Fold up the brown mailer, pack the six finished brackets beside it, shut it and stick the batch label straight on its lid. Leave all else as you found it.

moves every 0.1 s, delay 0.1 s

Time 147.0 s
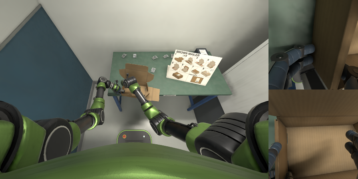C562 R492703375525586544596481481118t500432645i512566647m488566647e539649274 L469722361537593498591463482006t500517643i512495645m488494645e441648284 E500562

R509519497496501490500t500513504
R509521497
Rt500514504
R509521497496501490500t500515504
Lt500474486i500518491
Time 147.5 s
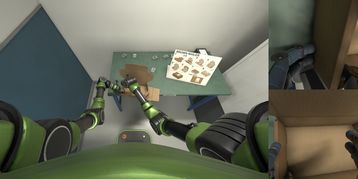C562 R492703376525586544596481481118t500431645i512566647m488566647e539649274 L469722361537593499591463482006t500517643i512495645m488494645e441648285 E500562

Rt500516504
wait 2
Rt500517504 Lt500479490i500514494m500513494
L499501500t500483493i500511496m500510496
Rt500517504 L500501500t500485494i500508497m500508497
Rt500517504 Lt500487495i500507497m500506497
Rt500517504 L501502500t500488496i500506498m500505498
Rt500517504 L501503500t500489496i500505498
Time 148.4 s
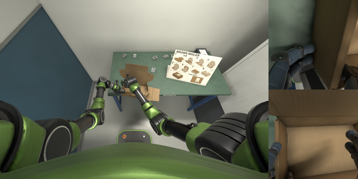C562 R492703376525586544596482481117t500432645i512566647m488566647e539649274 L469722361537593499591463482007t500517643i512494646m488493646e441648285 E500562

Rt500517504 Lt500490496m500504498
Li500504498
Rt500517504 Lt500491497m500504499
Lm500503499
